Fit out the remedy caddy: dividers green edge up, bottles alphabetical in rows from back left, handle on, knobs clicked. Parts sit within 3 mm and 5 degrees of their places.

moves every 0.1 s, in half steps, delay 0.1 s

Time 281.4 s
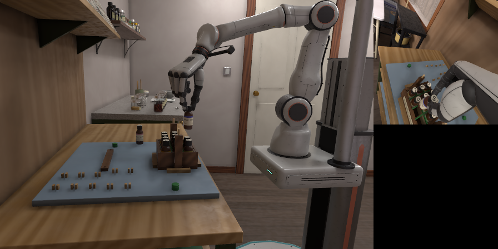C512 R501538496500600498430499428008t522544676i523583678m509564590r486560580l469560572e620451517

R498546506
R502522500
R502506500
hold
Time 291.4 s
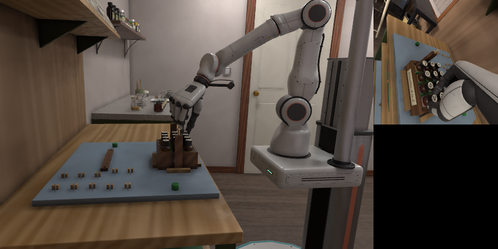C512 R499561508483598511440499420008t522545677i522584678m509564589r486561579l469560572e617450517

R502500500
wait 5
R500502502
hold
R500502502
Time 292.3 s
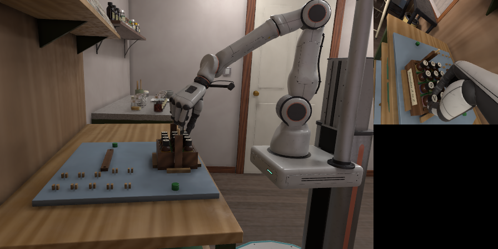C512 R499561508483598511440498420008t522545676i522584678m509564589r486561579l469560572e617450517

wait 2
Rt501509498i501492498
R500504502t499500500i500499500
Rt500499500i500501500
Rt500498500i500501500
R502500500i500502500
R502494500t500498500i499503500
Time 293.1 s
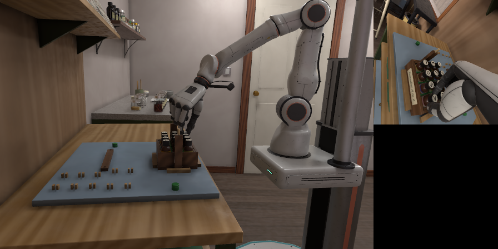C512 R499562508483598511440499420012t521543677i522587678m509564589r486561579l469560572e617450517

R500480500t500492500i499510500m500497504r500497504l501498504
R500466502t500490500i499512500m500499505r500496505l500498504
R500442502t500493500m500498511r500497510l501497508
R496422500m499501507l500499505
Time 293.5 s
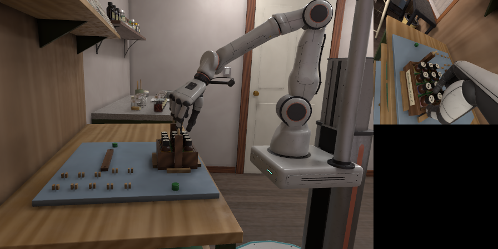C512 R499554508483598511440498420025t521534677i521599678m509562595r486558585l469557577e620451516

R486416497498504500500m500500504r500499505l500500505
R474426493498508498500m500500503r500500503l500500502
R462452490498510496500m500500503r500500503l501500502
R455478488496512498500m500500503r500500503l501500502
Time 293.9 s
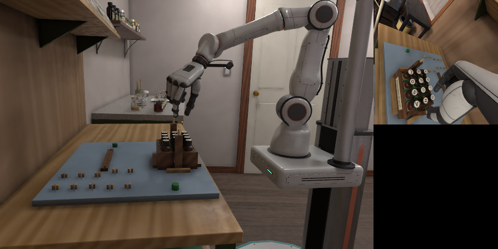C512 R494539506484598511436498423026t521533677i521600679m509562601r486557592l469557582e621451516

R462504490496510498500m500500503l501500502
R476514495498508500500m500500503l500499502
R490512500m499500503
R498504500l500499501
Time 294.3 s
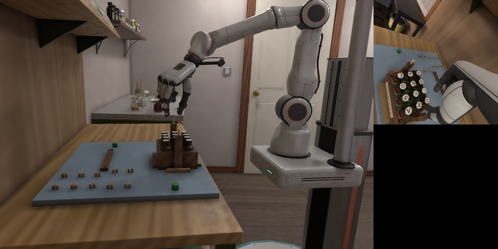C512 R489541505486599510431498427026t521533677i521600679m509562604r486557594l469556584e616450517

hold
hold
hold
Rt500495501i499507501
Rt500480502i499523502
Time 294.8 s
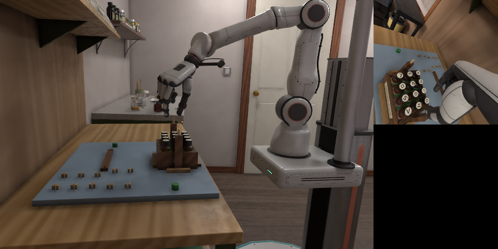C512 R488541505486598510431497427026t521533677i521600679m508562605r486557594l469555585e616450517

Rt500464501i500536500
Rt501460498i501534498
Rt501471496i501524496
Rt500485497i500512497
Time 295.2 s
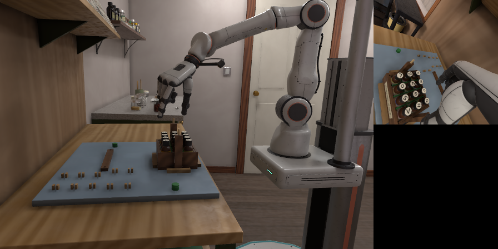C512 R488541505486598510431497427086t522494678i521640679m508562605r486557594l469555585e616450517

hold
Ri500503499
hold
R496492500t500504501i500495501
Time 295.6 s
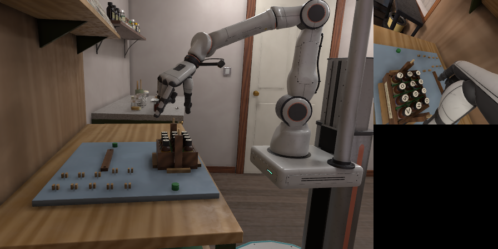C512 R488541505486598510431497427099t521484675i521648676m508562605r486557594l469555585e616450517

R488474497500504500500t500510502i500489502
R474454493498508498500t500515501i500489501
R455438488496514498500t500513500i500489500
R435448485496520498500t500510500i500489500
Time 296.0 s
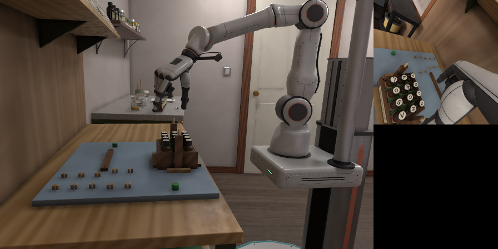C512 R483532503487599509427497432077t522500677i522634678m508562605r486557594l469555585e613450518

R417476480494526496500t500510500i500488500
R405518475494528496500t500513500i500488500
R399560475494528498500i500488500
R401588475494530500500t500510500i500488495
